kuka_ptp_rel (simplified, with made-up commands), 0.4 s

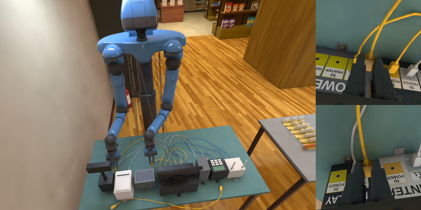R joints 12 5 92 4 -76 -12, 543 -290 84, 37 0 -93, 0 100 0, 14. L joints -32 15 79 -12 -75 33, 544 -17 82, 38 0 -93, 0 100 0, 14. Torso joints 802. Base. Camera 1207 8 1195, -76 5 -64, 11 99 -5

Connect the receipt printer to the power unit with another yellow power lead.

R: PTP_REL {A1 -4.07, A2 -0.04, A3 -1.06, A4 -1.79, A5 1.44, A6 4.06}
R: GRIP(0.3)
L: PTP_REL {A1 -1.66, A2 2.47, A3 -4.62, A4 -0.44, A5 1.90, A6 2.23}
L: GRIP(0.4)
SET_base({forward 0.0, left -0.1, turn_left -0.02})
